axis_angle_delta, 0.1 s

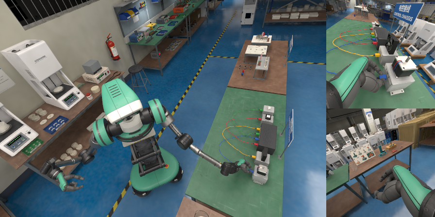R 359 -382 285, 8 79 -61, 100 -9 1, 18, tips 15 24 124, 15 70 125, 6 43 74, -10 40 66, -21 39 60. L 609 629 43, 50 52 -69, 74 -67 4, 0, tips 14 -38 122, 16 -60 124, 7 -45 63, -10 -43 56, -22 -42 51. Base. Camera 945 101 1170, -72 13 -68, 33 93 -18

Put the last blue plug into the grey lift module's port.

right position: 0.2 0.1 0.0; rotation: -0.53 0.85 0.01 0.1; thumb: 0.0 0.0 0.0; index: 0.0 0.0 0.0; middle: 0.0 0.0 0.0; ring: 0.0 0.0 0.0; little: 0.0 0.0 0.0
left position: 0.6 0.3 -0.2; rotation: -0.02 -0.67 -0.74 0.5; gripper: 0.0; thumb: 0.9 -3.5 -1.9; index: 0.9 3.9 -2.3; middle: 0.0 0.0 0.0; ring: 0.0 0.0 0.0; little: 0.1 0.1 0.1
base: 0.0 0.0 0.0
